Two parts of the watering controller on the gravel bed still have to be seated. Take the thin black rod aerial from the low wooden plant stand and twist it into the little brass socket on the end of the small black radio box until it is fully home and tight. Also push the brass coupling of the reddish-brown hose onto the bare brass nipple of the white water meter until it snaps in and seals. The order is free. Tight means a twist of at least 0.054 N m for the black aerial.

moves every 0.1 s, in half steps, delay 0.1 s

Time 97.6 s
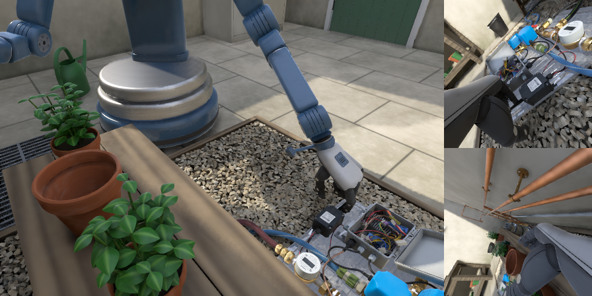C535 R366558382599499488489542410136t521484675i530648677m506649678r482650673l460647646e318570527 L585672408506599511436496577036t521470677i520388679m509438605r486443593l470445585e536562523

hold
Li505544489
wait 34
L500488500492498503500i503528494
L507490489487498508500t500496500i501510498
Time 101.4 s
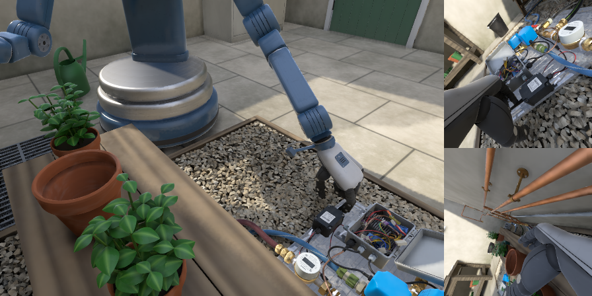C535 R366558382599499488489542410136t521485675i530648677m506649678r482650673l460647646e318570527 L585672407506599511436496577035t521470677i520389679m509438605r486443593l470445585e536562523

L510490481483498512500t500493500i501503499
L513488474483498512500t500490500i500499500
L517492472483498512500t500490500
L517500476485500510500t500490500
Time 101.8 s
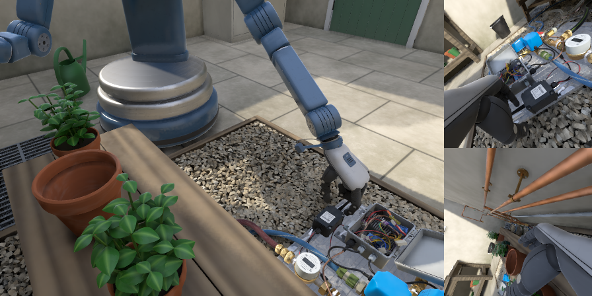C535 R366558382599499488489542410136t521484675i530648677m506649678r482650673l460647646e318570527 L587672403496600501436497577025t521462677i521393678m509438605r486443593l470445585e537560520

L510498483491500507500t500499499i500505499
L505494493t501491497i502517498m500500496r500499497l500499497
Lt500501500i500502500m500499500r500500501l501500500
L500496504i500501501m500500501l500500501
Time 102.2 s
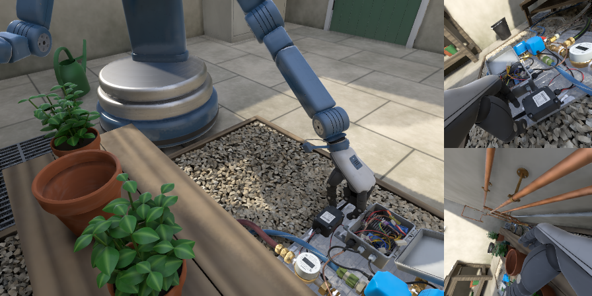C535 R366558382599499488489542410136t521484675i530648677m506649678r482650673l460647646e318570526 L589672399492600496436498577012t522454675i522402677m509439603r486443592l470444583e537557515

Lt499503502i499500501
Lt500499501i500508501m500500501
Lt500497500i500511500
Li500511500
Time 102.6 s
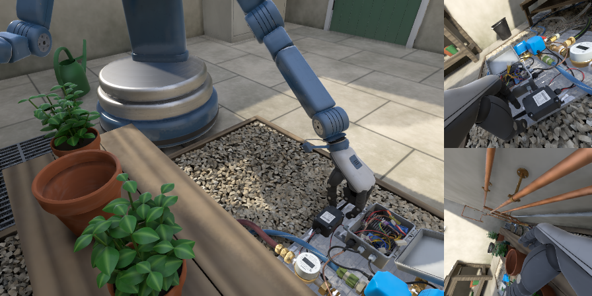C535 R366558382599499488489542410136t521484675i530648677m506649678r482650673l460647646e318570526 L589672399492600496436498577013t521455677i522403679m509438605r486443594l470444585e537558516

Li500506500
Li500503499
Lt501487496i502513496m500500497r499500497l501500497
Lt500499500i500504500m499500500r499500500l501500500
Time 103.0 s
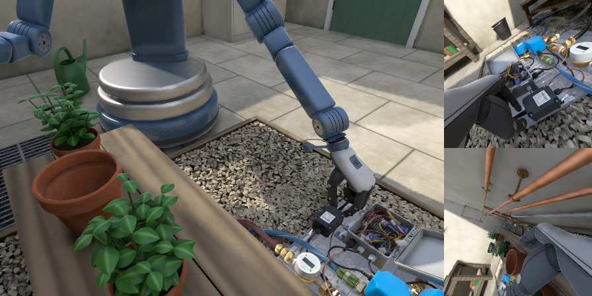C535 R366558382599499488489542410136t521485675i530648677m506649678r482650673l460647646e318570526 L589672399492600496436498577007t521453676i522412678m509438605r486443594l470444585e537558516

Lt500498501m500500501
Lt500498500i500501500m500500501r500500501l500500501
Lt502476492i504522491m500500496r500499497l500499497
Lt504461483i507538482r500500496l501500496
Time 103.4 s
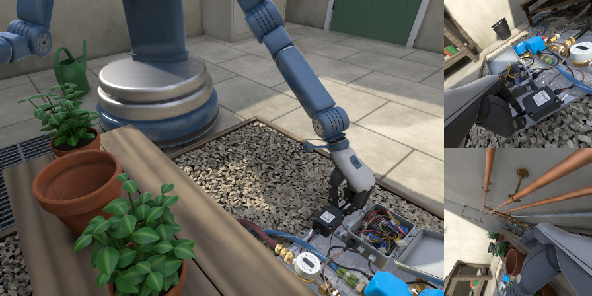C535 R366558382599499488489542410136t521484675i530648677m506649678r482650673l460647646e318570526 L589672399492600496436498577000t522448676i523418677m509438605r486443594l470444585e537558516

Lt505459481i508538481m500500495r500500496l501499496
Lm500500495r500500496l501499496
Li507537481r500500496
Lm500500496r500499496l501499497
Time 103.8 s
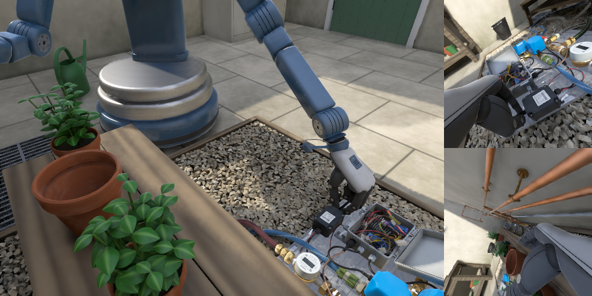C535 R366558382599499488489542410136t521484675i530648677m506649678r482650673l460647646e318570526 L588672399492600496436498577000t522445675i523421676m509438599r486443588l470443579e537558516

Lm500500496r500499496l500499497
hold
Lm500500496r500499496l500499497
Lm500500496r500499496l500499497
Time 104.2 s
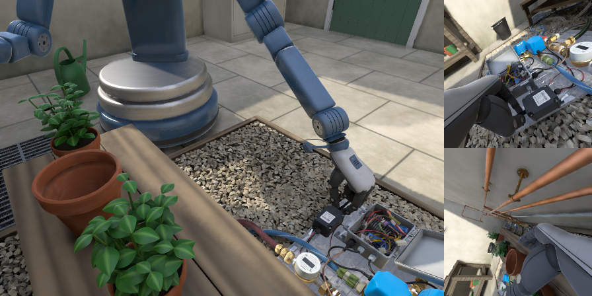C535 R366558382599499488489542410136t521484675i530648677m506649678r482650673l460647646e318570526 L588672399492600496436498577000t522445675i523420677m509438594r486442584l469442576e537558516

hold
Lm500499497r499498498l500499498
L498494500493500495500
L496494502487500490500
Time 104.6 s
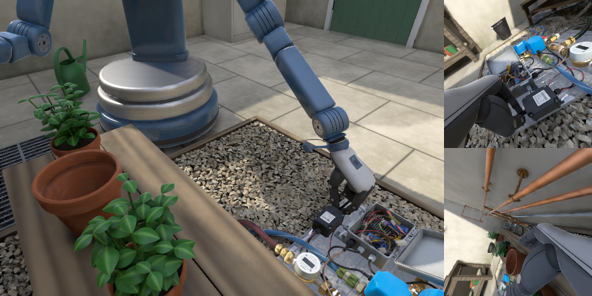C535 R366558382599499488489542410136t521484675i530648677m506649678r482650673l460647646e318570526 L589672399492600496436498577000t522446675i523421676m509437590r486441580l469440573e537558516

L497494504482500486500r500498499
L497496504480500482500
L495496505478500481500
L495496505476500481500
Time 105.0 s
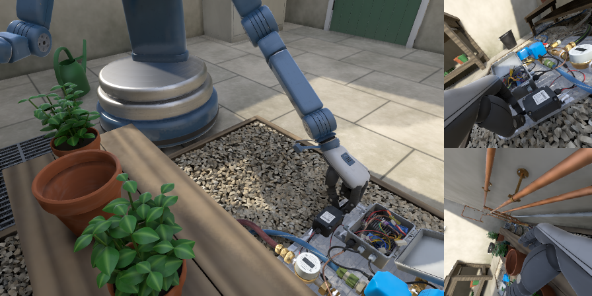C535 R366558382599499488489542410136t521484675i530648677m506649678r482650673l460647646e318570526 L588672400503599483436515576000t522446675i523421677m509436590r486439579l469440572e534563524

L495496505476500481500
L495496505477500479500
L497496504477500479500
L497496504480500482500
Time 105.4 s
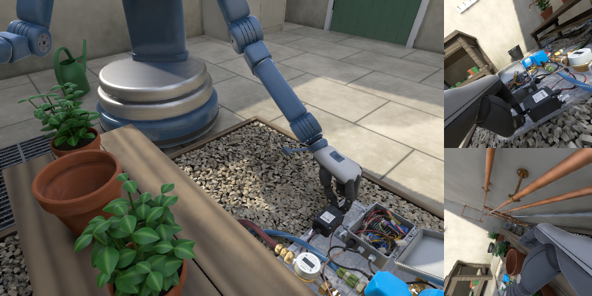C535 R366558382599499488489542410136t521485675i530648677m506649678r482650673l460647646e318570526 L588672400515593468440535572000t521446675i523421677m509436590r486439579l469440572e521572529

L495498505482500484500
L494498503
L496498500495498495500
hold
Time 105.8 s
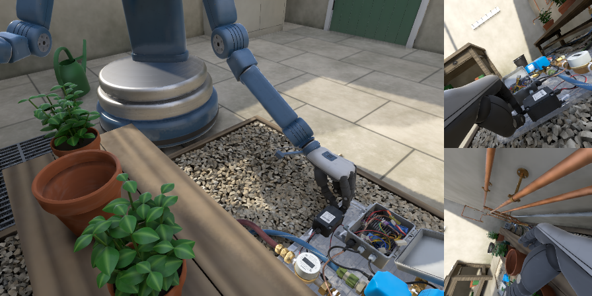C535 R366558382599499488489542410136t521485675i530648677m506649678r482650673l460647646e318570526 L588672400522588458443547568000t522444675i523420677m509436590r486439579l469440572e507576525

hold
Lt504471487i506530486
Lt501490497i502510497
Lt500501500i500499500
hold
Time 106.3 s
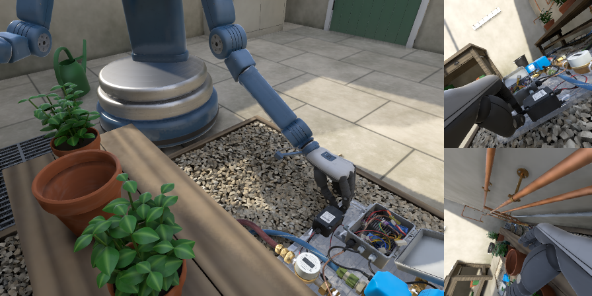C535 R366558382599499488489542410136t521484675i530648677m506649678r482650673l460647646e318570526 L588672400523588458443547567000t521445675i523419677m509436590r486439579l469440572e505576524

L500496500
Lt500500499i500500499
Lt501501500i500498500
L504492498507500505500
L505490495514500512500t501501500
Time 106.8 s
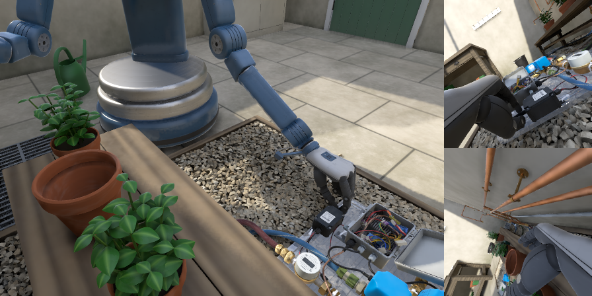C535 R366558382599499488489542410136t521484675i530648677m506649678r482650673l460647646e318570526 L588672400523588458443547567000t521448675i523417677m509436590r486439579l469440572e505576523

L507490495518500516500e592478529
L503494496520500518500t500498499i500501500e599466516
L502494496522502519500i500502500
L504494498523502521500t500497499
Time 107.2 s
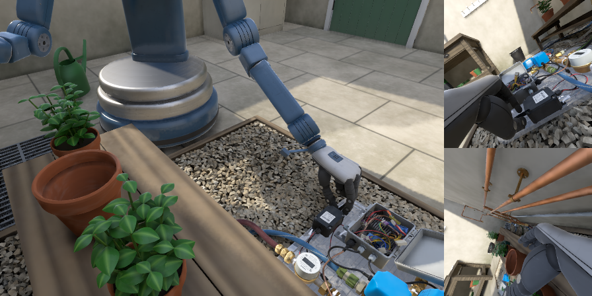C535 R366558382599499488489542410136t521484675i530648677m506649678r482650673l460647646e318570526 L588672399515594469439533572003t522451676i523416677m509436590r486439579l469440572e520572528

L506494497523500521500t500496499
L506494497525500521500
L506494497522502519500
L506492497520502520500t500497499r501500500l499500500
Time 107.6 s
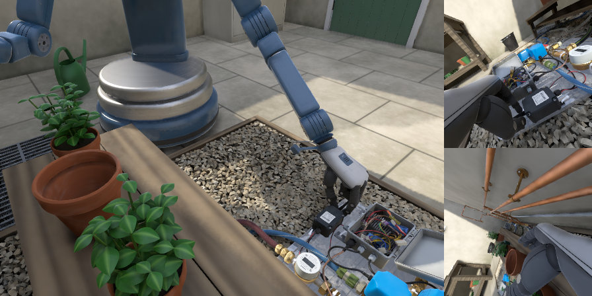C535 R366558382599499488489542410136t521484675i530648677m506649678r482650673l460647646e318570526 L588673399501599485435512575001t521449675i523417677m509436589r486439579l469440572e535562523

L504492500516502514500
R498498502 Lt500497499
Lr499500500l501500500
Lt500497499l501500500
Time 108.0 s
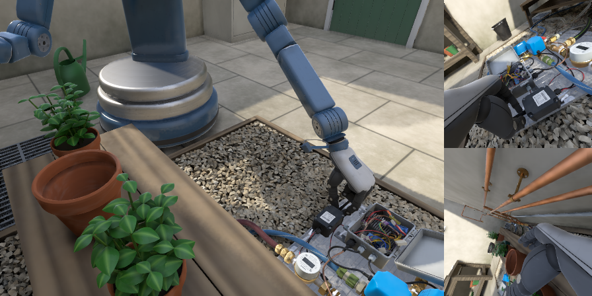C535 R366558382599499488489542410136t521484675i530648677m506649678r482650673l460647646e318570526 L588672399492600496436498577000t521448675i523417677m509436589r487439579l468440572e540556516

Lt500503501i499498501m500502512r499504511l502504509
Lt500505502i500502501m500502516r500504515l502504512
Lt500505502
Lt500504501i500506500r500500505
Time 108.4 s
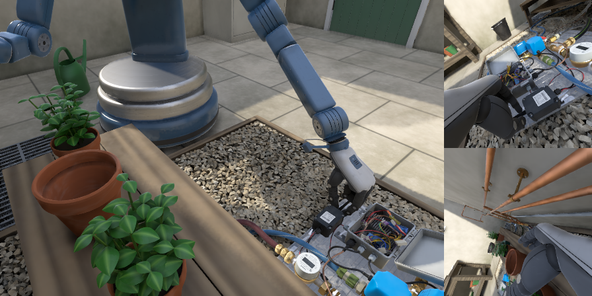C535 R366558382599499488489542410136t521484675i530648677m506649678r482650673l460647646e318570527 L589672399492600496436498577001t521450675i523416678m509439599r486443589l469444580e540556516

Li500506500
Lt501495499i501505498
Lt502476492i504523490m500500497r500500497l500500498
Lt505460484i508538480m500501495r500500496l501500496
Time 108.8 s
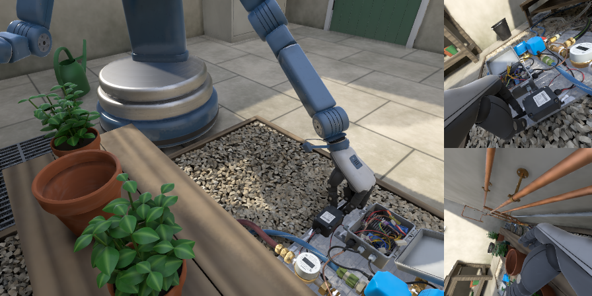C535 R366558382599499488489542410136t521484675i530648677m506649678r482650673l460647646e318570527 L589672399492600496436498577002t521453676i523420679m509439605r486443594l470444584e540556516

Lt505457479i509545474r500500496l501499496
Li509544475m500500495r500500496l501499496
Lm500500495r500500496l501499497
Lt505459480r500499496l501499497
